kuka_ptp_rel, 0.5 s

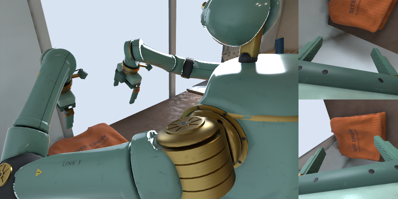R joints 91 14 -67 96 111 -139 39, 537 -41 356, 47 -5 -88, -88 9 -48, 110. L joints 76 37 -43 103 108 -134 0, 563 226 359, 47 -5 -88, -88 8 -47, 110. Torso joints 362. Base. Camera -43 449 632, 61 -69 -39, -76 -65 -5

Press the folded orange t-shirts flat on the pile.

R: PTP_REL {A1 2.88, A2 -1.27, A3 1.34, A4 -6.27, A5 3.19, A6 -0.39, A7 -3.55}
L: PTP_REL {A1 5.22, A2 -1.97, A3 -1.78, A4 -6.51, A5 3.66, A6 -2.38, A7 -0.69}
